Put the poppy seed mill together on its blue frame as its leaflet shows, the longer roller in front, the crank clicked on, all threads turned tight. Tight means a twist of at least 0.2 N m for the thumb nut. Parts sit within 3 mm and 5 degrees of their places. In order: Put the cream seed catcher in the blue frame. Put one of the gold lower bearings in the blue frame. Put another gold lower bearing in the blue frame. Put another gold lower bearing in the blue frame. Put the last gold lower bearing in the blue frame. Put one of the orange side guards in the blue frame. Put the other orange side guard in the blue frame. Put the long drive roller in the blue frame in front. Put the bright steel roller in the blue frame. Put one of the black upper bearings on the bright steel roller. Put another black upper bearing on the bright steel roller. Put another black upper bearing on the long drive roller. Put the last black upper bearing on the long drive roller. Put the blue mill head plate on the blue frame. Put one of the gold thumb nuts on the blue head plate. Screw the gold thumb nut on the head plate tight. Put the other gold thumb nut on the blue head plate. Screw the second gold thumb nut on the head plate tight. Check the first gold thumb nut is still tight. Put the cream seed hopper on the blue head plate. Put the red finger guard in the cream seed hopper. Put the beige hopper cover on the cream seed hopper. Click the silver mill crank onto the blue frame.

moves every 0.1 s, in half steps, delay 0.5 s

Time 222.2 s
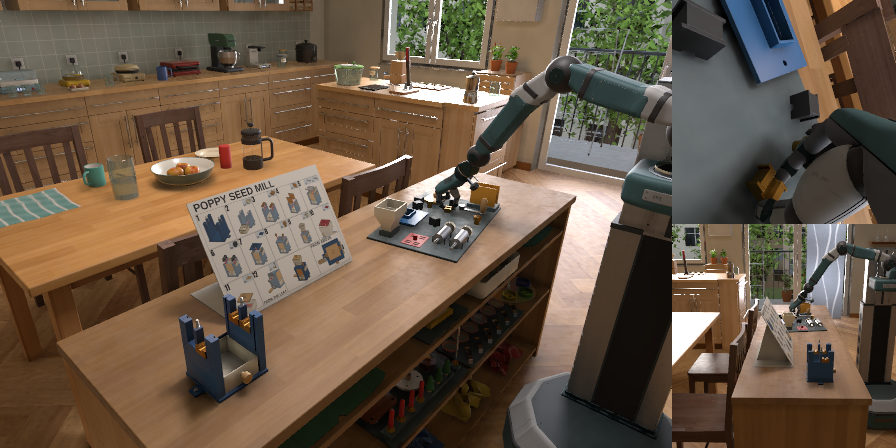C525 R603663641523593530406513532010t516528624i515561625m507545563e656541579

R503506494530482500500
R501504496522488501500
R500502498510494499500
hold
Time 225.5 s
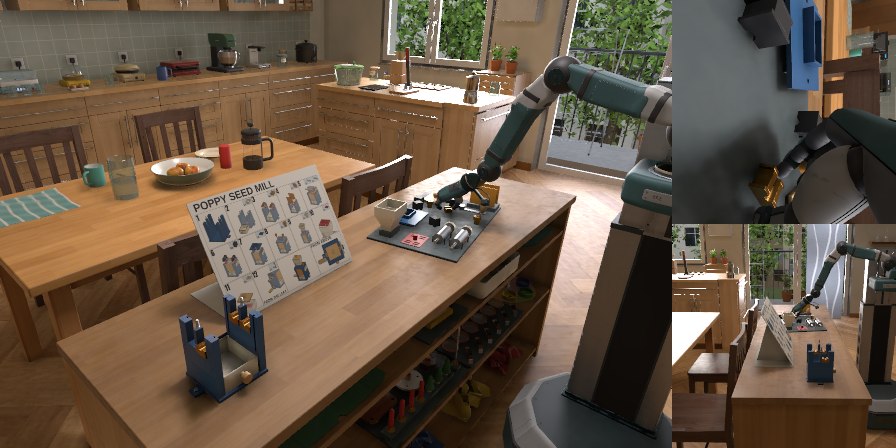C525 R603664641512580559401505513020t515523624i515572626m506543574e655541578

Rt500504500i500494500
Rt500499500i500494500
Rt500499500i500493500
Rt500504499i500495498
Rt501510498i501494497m500500498
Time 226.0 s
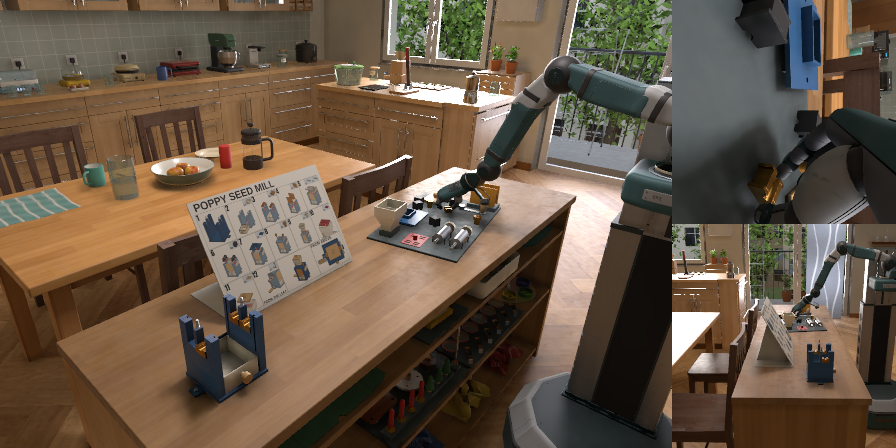C525 R603663641512580558401505513014t515526624i516568626m506543574e655541578

Rt501514497i501491497m501500497
R500500500
R500486500i502490497m500500497
R500460500t501511497m500500497
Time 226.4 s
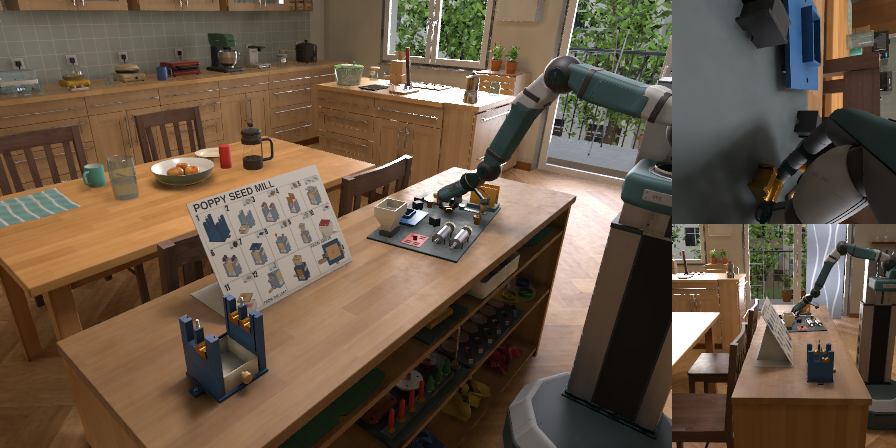C525 R603663641512580558401505513012t515526625i515562626m506543574e655541578

R500428500m500500497
R500400500
R498380498m500500497
R497370496
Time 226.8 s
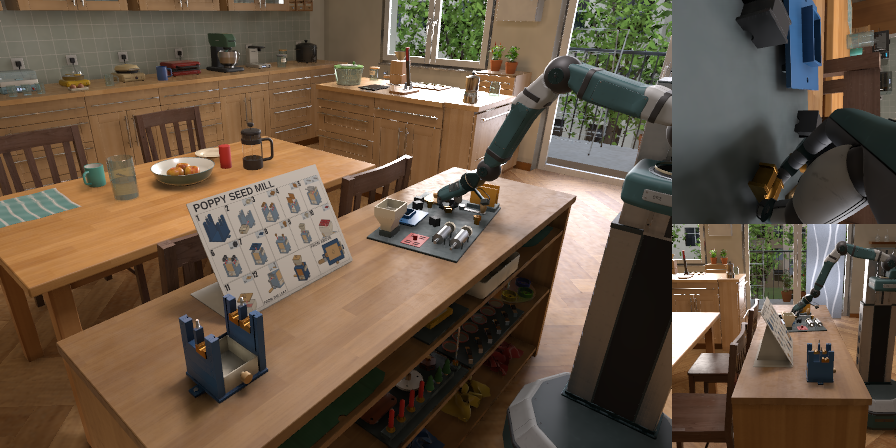C525 R603664641512580558401505513009t515529624i515562626m507543571e655541578

R485376476500496500500m500500497
R467394447500490500500
R448420423500484500500m500501498
R434450403500480500500
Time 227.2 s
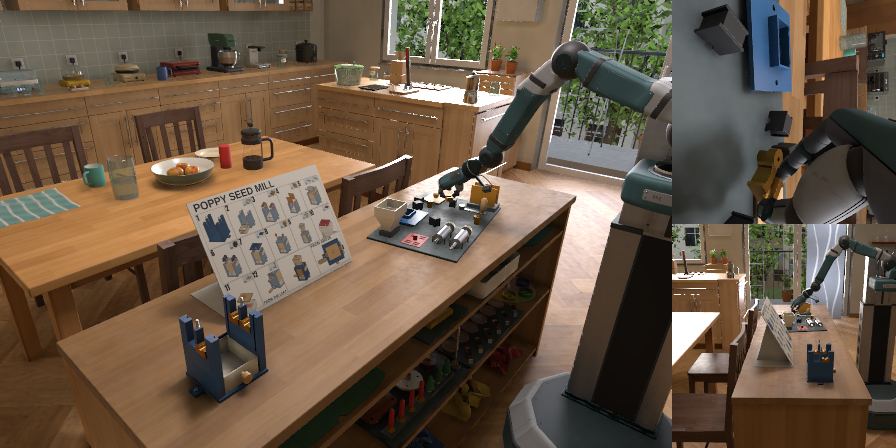C525 R603649641512580559401505513009t515529624i516562626m507543568e658529575

R427474394498476498500
R424490389498476498500
R424498387500476500500
R424500383500476502500
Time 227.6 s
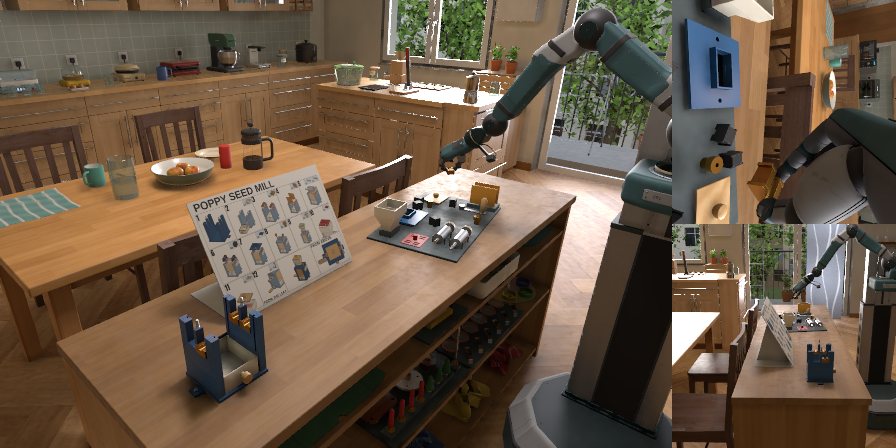C525 R599623635509580559401505509009t515529624i516563626m507544565e663510564

R423500383500476500500
R423500383500476500500
R423500383500476500500
R422500385500476500500
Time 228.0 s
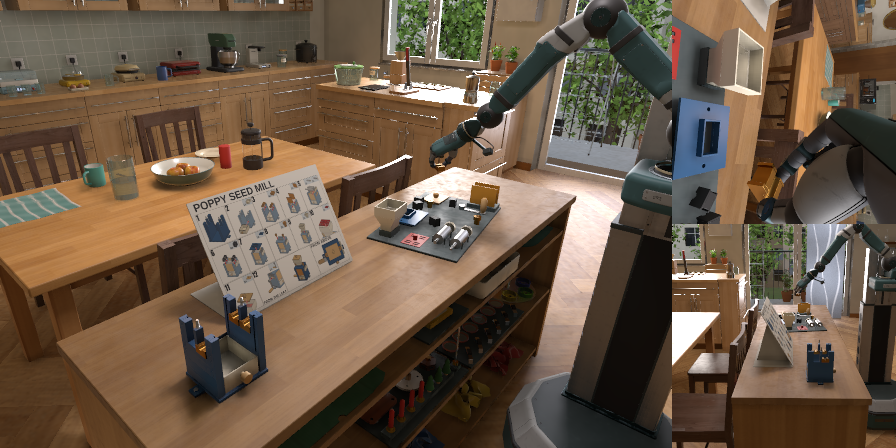C525 R584616613500580560400506492009t515530624i516563626m507544564e660505553

R424500383500478500500
R424500383498478502500
R424500383500478502500
R424500383500478500500
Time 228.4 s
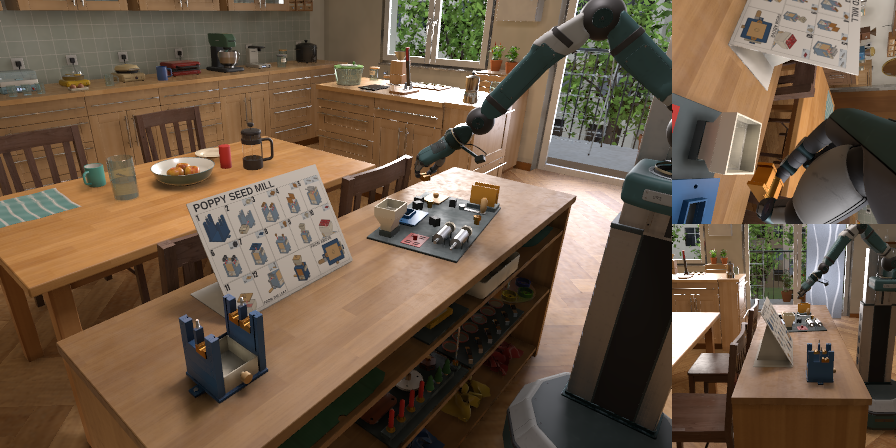C525 R567616589489580559404505474009t515530624i516563626m507544564e654505543

R424500383500480500500
R424500383500480502500
R428500388500482502500
R433500394500484500500
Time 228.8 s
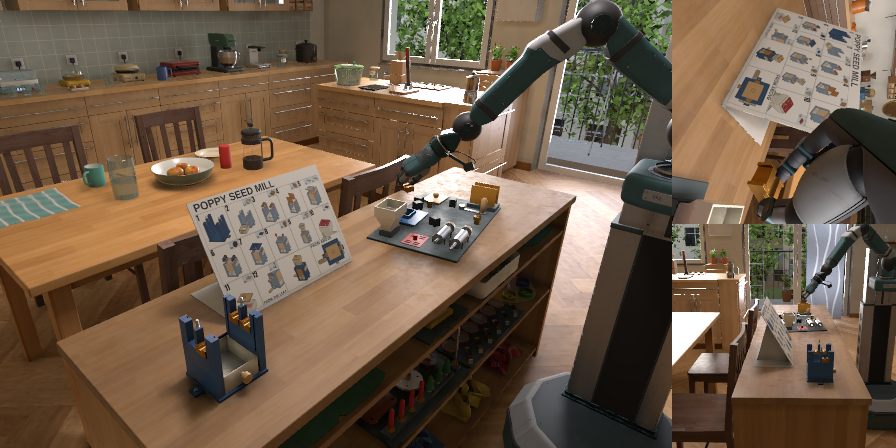C525 R550616565479580556409505458009t515530624i516563626m507544564e647509534

R443498412500486500500
R458498434500490502500
R475498458
R490500481
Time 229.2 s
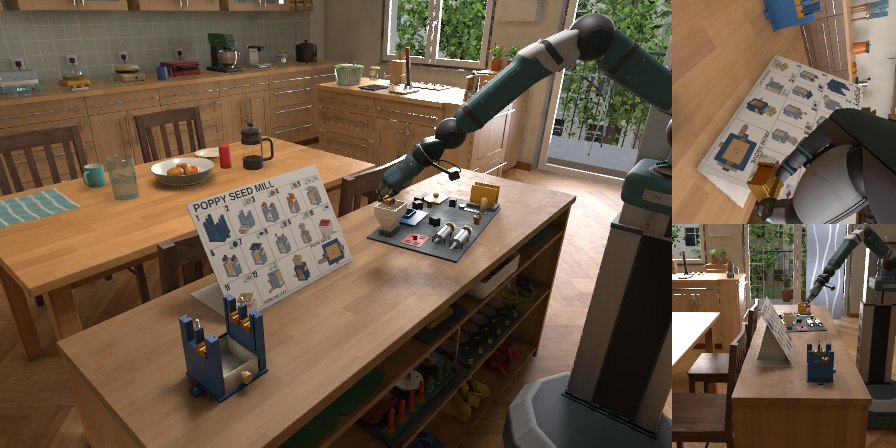C525 R533616540470580552417506444009t515530624i516563626m507544564e640516524

R499500494500500500500
hold
hold
R506498471498496500500
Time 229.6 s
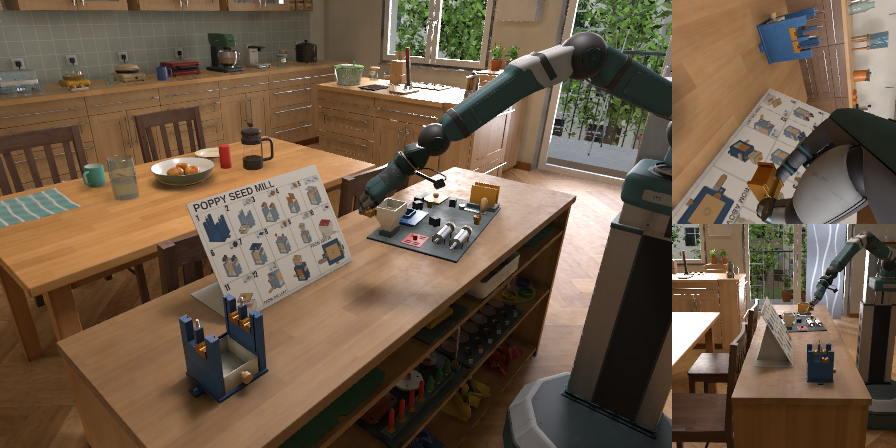C525 R520616522465580549424506436009t515530624i516563626m507544564e634524517

R512498439498494500500
R520498410496490499500
R527498389494488499500
R528498381494486497500
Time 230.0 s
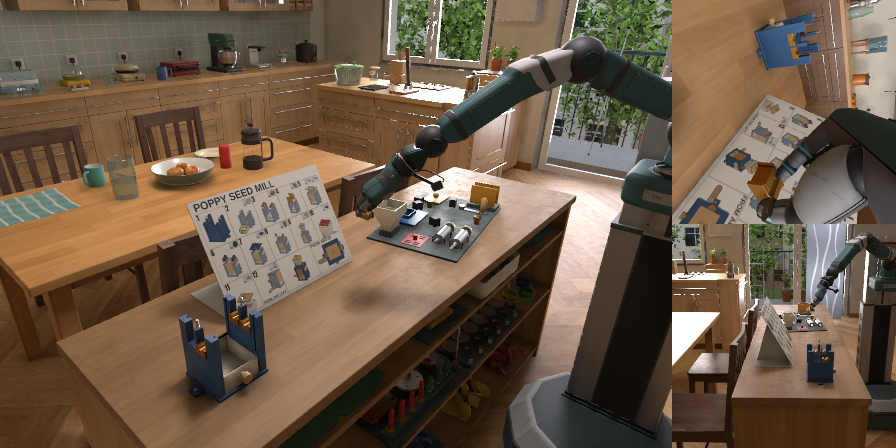C525 R519616519465580548424505435009t515530624i516563626m507544564e634526516

R525500388494488497500
R520500410496490499500
R514498437496492499500
R507498465
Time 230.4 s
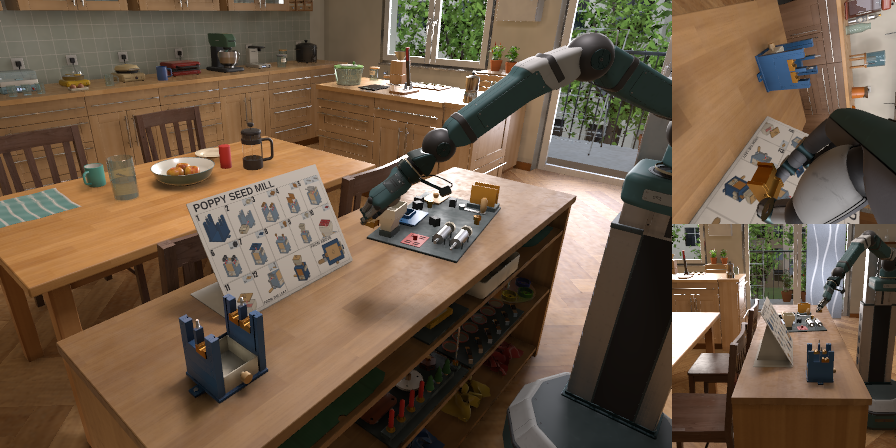C525 R522616504462582544428504431009t515530624i516563626m507544564e635524512

R502498486
hold
hold
hold
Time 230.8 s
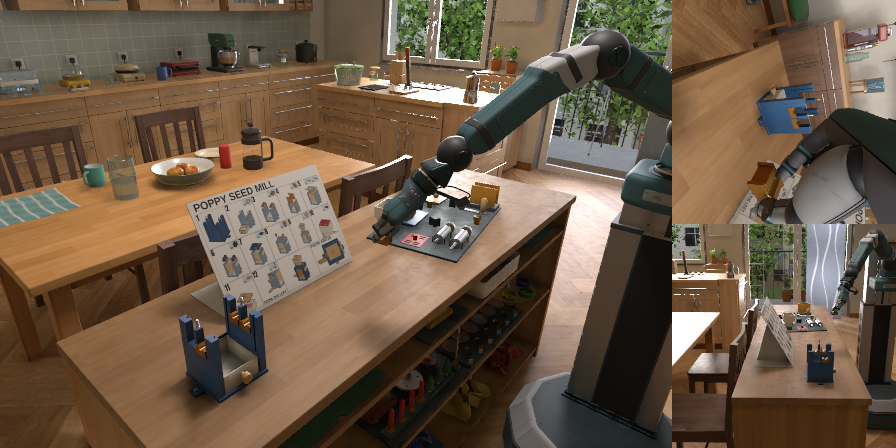C525 R527616483460583538434502425009t515530624i516563626m507544564e637522503

B505500500
B513500500
B523500499
B532500499
B540500499
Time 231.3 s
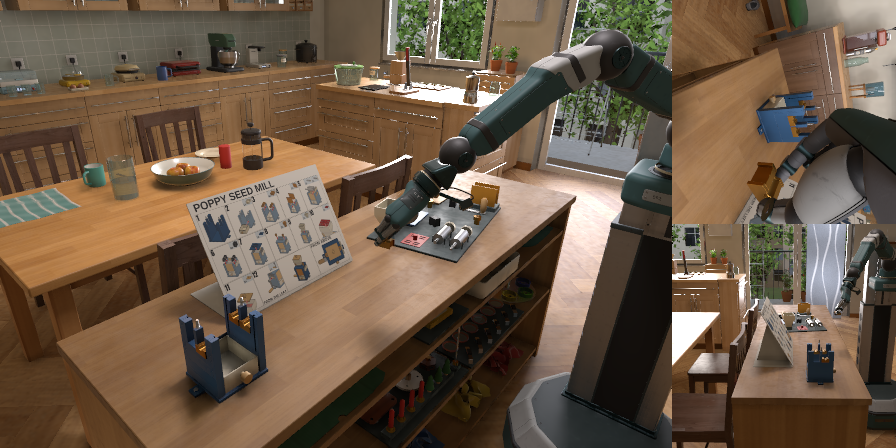C525 R527616480460584537435502424009t515530624i516563626m507544564e638522501

B547500499
B553500499
B559500498
B564500498
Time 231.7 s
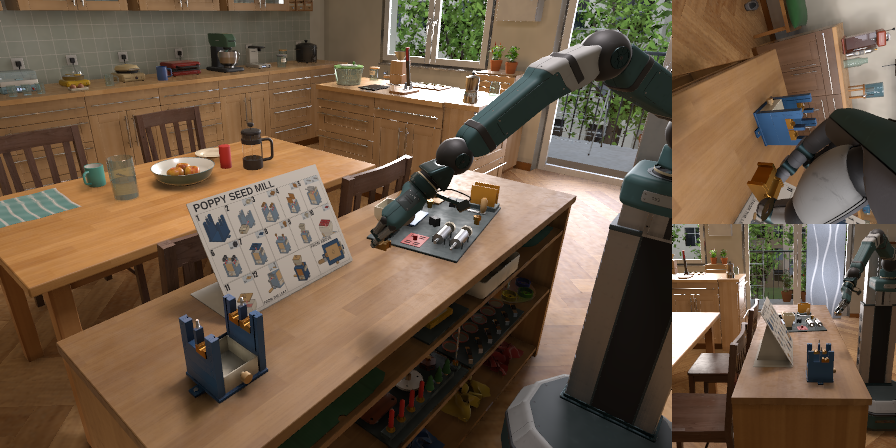C525 R524615476459584537435502424009t515530624i516563626m507544564e634522497

B567500498
B568500498
B568500498
B567500498
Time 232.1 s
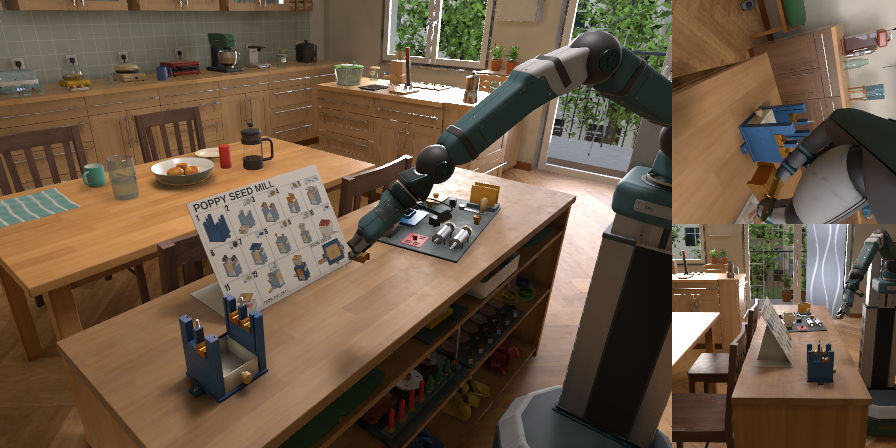C525 R510616461460584537435502424009t515530624i516563626m507544564e621522482

B565500498
B561500498
B556500498
B550500499
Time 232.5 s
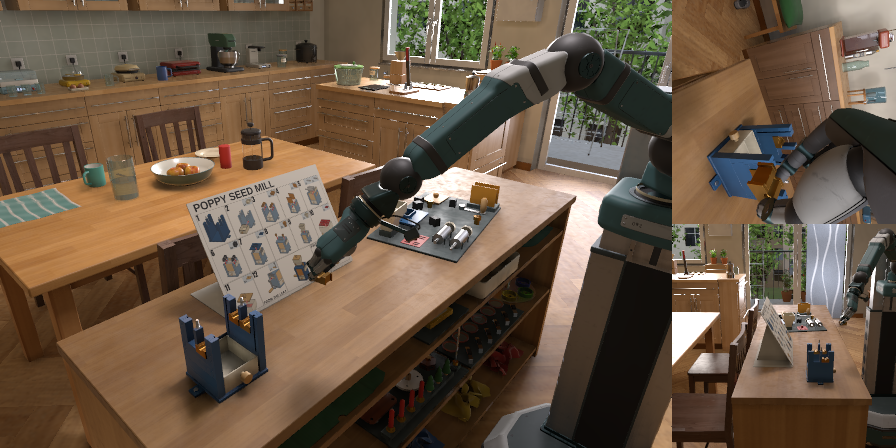C525 R490616441460584537434502425009t515530624i516563626m507544564e601522461

B544500499
B536500499
B527500499
B518500500
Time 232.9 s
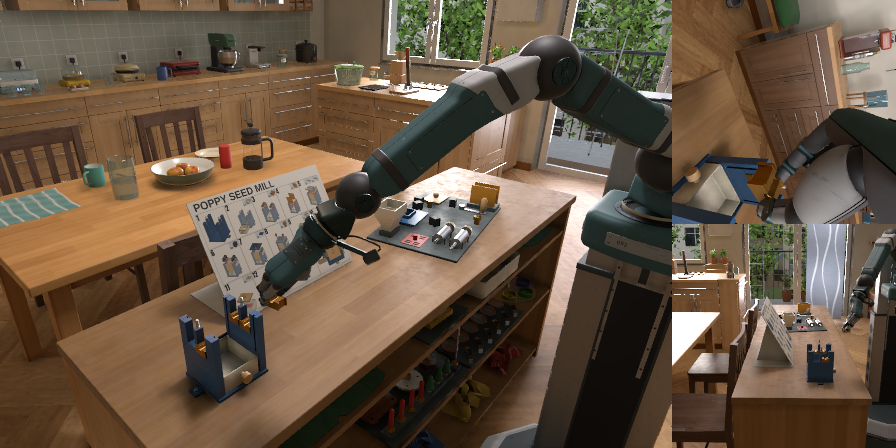C525 R471616420460584538434502425009t515530624i516563626m507544564e582522440

B509500500
B502500495
B499500484
B499500469
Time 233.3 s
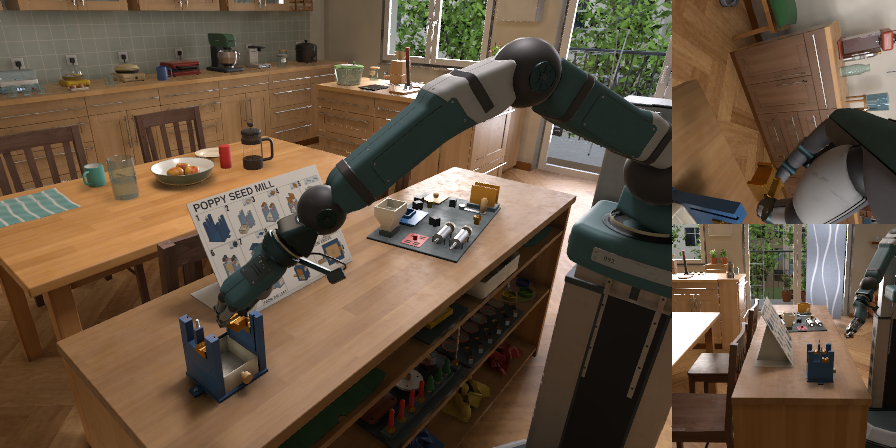C525 R457616407460584538433502425009t515530624i516563626m507544564e568522426

R500500502 B500500456
B500500444
R500500502 B500500436
B500500431
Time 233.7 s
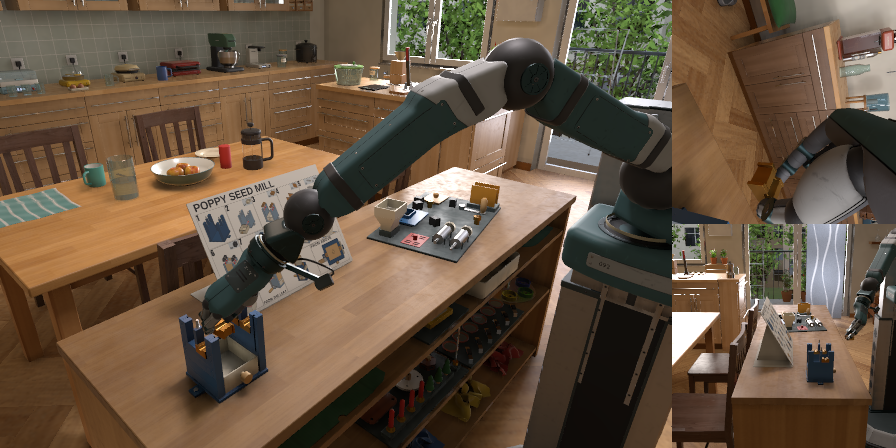C525 R454616404461584538433502426009t515530624i516563626m507544564e565522423

R500500502 B500500429
R500500500500500500500 B500500429
B500500433
B500500441
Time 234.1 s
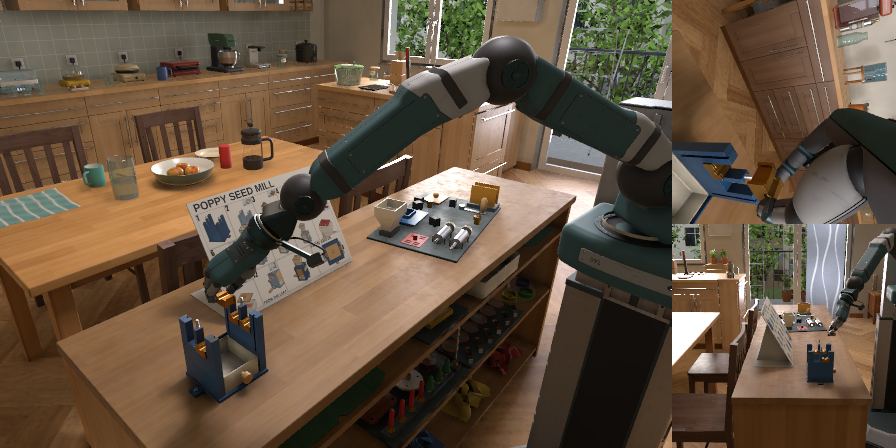C525 R450616429466584543424502435009t515530624i516563626m507544564e562522434

R500498498 B500500451
B500500464
R500498498 B500500478
B500500491
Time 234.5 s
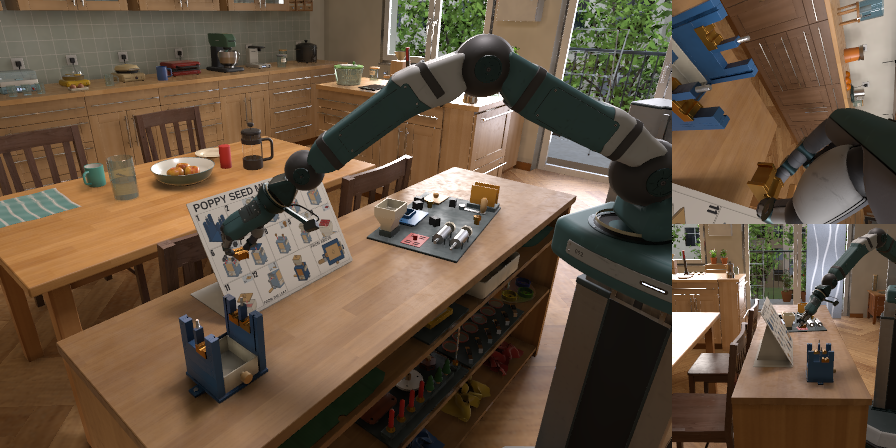C525 R451616473476584549412502453009t515530624i516563626m507544564e561522452

R500498498
R500500498
hold
hold
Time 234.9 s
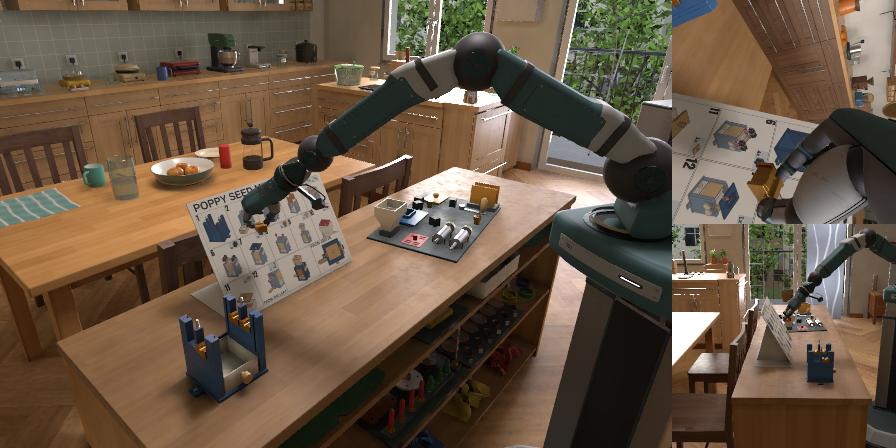C525 R457616502483584552406502467009t515530624i516563626m507544564e563522465

R499500496
R492500471500496498500
R483500441499490496500
R473500412499486492500
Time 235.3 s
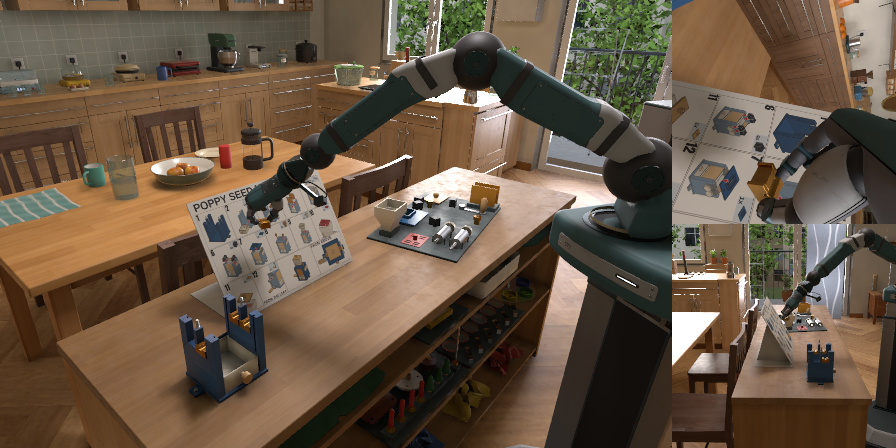C525 R458616505484584552405502468009t515530624i516563626m507544564e563522467

R466500387497482492500
R462500372497480490500
R461502368497480490500
R459502366499480490500
